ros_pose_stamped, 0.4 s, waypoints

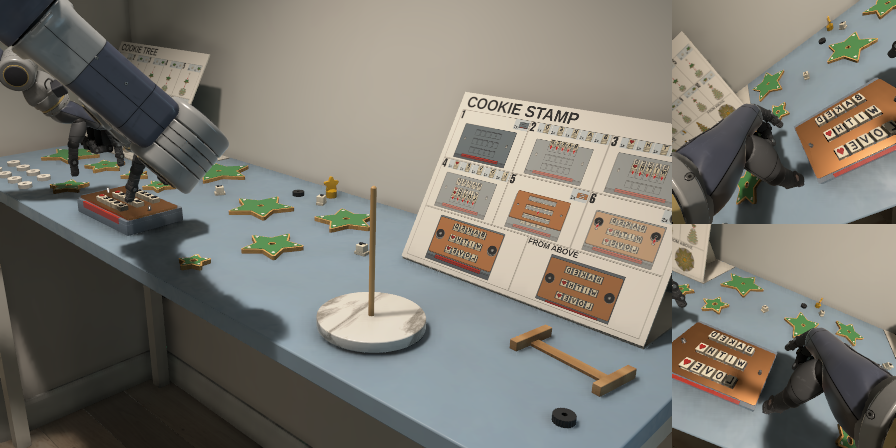R 446 77 84, 2 34 -94, 100 0 2, 63, tips 15 -7 124, 15 98 126, 6 43 74, -10 40 66, -22 39 60. L 444 303 85, 2 -10 -99, -100 0 -2, 58, tips 15 3 124, 15 -95 125, 6 -44 74, -10 -40 66, -22 -39 60. Base. Camera -188 -1053 473, 65 68 -34, 72 -69 0
right_pose: {position: {x: 0.4459, y: 0.0774, z: 0.0839}, orientation: {x: -0.694, y: -0.698, z: -0.132, w: 0.115}}
right_gripper: {position: 0.0627}
right_thumb: {thumb_x: 0.0152, thumb_y: -0.0072, thumb_z: 0.1242}
right_index: {index_x: 0.0153, index_y: 0.0978, index_z: 0.1261}
right_middle: {middle_x: 0.0064, middle_y: 0.0432, middle_z: 0.0737}
right_ring: {ring_x: -0.0097, ring_y: 0.0401, ring_z: 0.0658}
right_little: {little_x: -0.0216, little_y: 0.0390, little_z: 0.0597}
left_pose: {position: {x: 0.4442, y: 0.3025, z: 0.0847}, orientation: {x: 0.707, y: -0.705, z: 0.044, w: 0.030}}
left_gripper: {position: 0.0579}
left_thumb: {thumb_x: 0.0149, thumb_y: 0.0032, thumb_z: 0.1242}
left_index: {index_x: 0.0148, index_y: -0.0955, index_z: 0.1255}
left_middle: {middle_x: 0.0061, middle_y: -0.0439, middle_z: 0.0740}
left_ring: {ring_x: -0.0097, ring_y: -0.0401, ring_z: 0.0657}
left_little: {little_x: -0.0215, little_y: -0.0389, little_z: 0.0597}
base: {forward: 0.0000, left: 0.0000, turn_left: 0.000}

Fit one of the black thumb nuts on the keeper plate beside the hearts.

right_pose: {position: {x: 0.4455, y: 0.0769, z: 0.0873}, orientation: {x: -0.694, y: -0.698, z: -0.131, w: 0.115}}
right_gripper: {position: 0.0356}
right_thumb: {thumb_x: 0.0153, thumb_y: 0.0131, thumb_z: 0.1102}
right_index: {index_x: 0.0154, index_y: 0.0803, index_z: 0.1097}
right_middle: {middle_x: 0.0062, middle_y: 0.0433, middle_z: 0.0735}
right_ring: {ring_x: -0.0097, ring_y: 0.0402, ring_z: 0.0659}
right_little: {little_x: -0.0214, little_y: 0.0390, little_z: 0.0597}
left_pose: {position: {x: 0.4443, y: 0.3021, z: 0.0879}, orientation: {x: 0.707, y: -0.705, z: 0.044, w: 0.030}}
left_gripper: {position: 0.0283}
left_thumb: {thumb_x: 0.0159, thumb_y: -0.0175, thumb_z: 0.1068}
left_index: {index_x: 0.0159, index_y: -0.0752, index_z: 0.1077}
left_middle: {middle_x: 0.0060, middle_y: -0.0440, middle_z: 0.0740}
left_ring: {ring_x: -0.0098, ring_y: -0.0401, ring_z: 0.0653}
left_little: {little_x: -0.0213, little_y: -0.0388, little_z: 0.0598}
base: {forward: -0.0002, left: -0.0002, turn_left: 0.000}
